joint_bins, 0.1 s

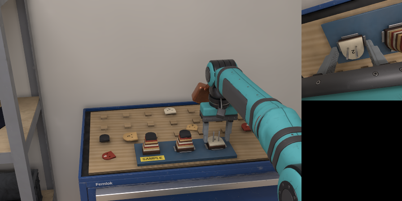R joints -23 -10 104 0 86 1, 512 197 57, 0 1 -100, -38 93 1, 61. Base. Camera -551 118 705, 86 24 -44, 27 -96 -1

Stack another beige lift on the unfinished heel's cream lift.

127 129 122 128 134 125 142 128 128 128
